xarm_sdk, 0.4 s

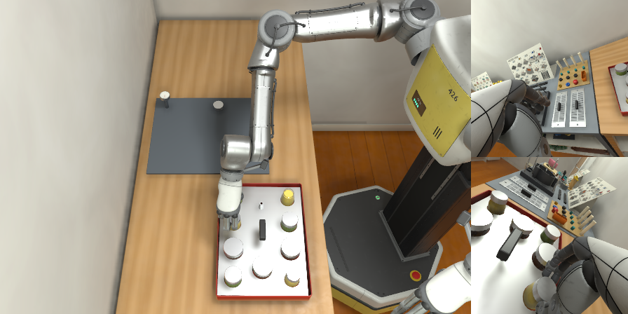R 680 40 79, 0 0 -100, 43 90 0, 36, tips 14 22 134, 26 75 135, 7 74 135, -11 47 60. L 384 449 362, 0 0 -100, -95 -30 0, 104, tips 9 10 133, 25 -112 135, 6 -113 135, -11 -113 131. Base. Camera 809 595 1268, -13 -54 -83, -97 24 0
right.set_servo_cartesian([680.2, 39.5, 79.3, 179.9, -0.2, 154.3])
right.set_gripper_position(296)
right.move_thumb(13.9, 22.3, 134.3)
right.move_index(26.2, 74.9, 135.4)
right.move_middle(6.8, 74.3, 135.5)
right.move_ring(-10.6, 46.7, 60.3)
left.set_servo_cartesian([384.0, 449.1, 361.6, 179.9, -0.2, -72.7])
left.set_gripper_position(850)
left.move_thumb(8.8, 9.9, 133.1)
left.move_index(24.9, -112.5, 134.8)
left.move_middle(6.5, -112.6, 135.3)
left.move_ring(-11.4, -113.2, 131.3)
base.move(0.0, 0.0, 0.0)

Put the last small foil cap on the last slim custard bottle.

right.set_servo_cartesian([680.5, 39.2, 88.1, 180.0, -0.2, 154.3])
right.set_gripper_position(473)
right.move_thumb(12.8, 13.8, 134.3)
right.move_index(26.1, 87.3, 135.5)
right.move_middle(6.8, 87.0, 135.5)
right.move_ring(-10.6, 43.4, 67.9)
left.set_servo_cartesian([383.9, 449.2, 361.7, 179.8, -0.1, -72.7])
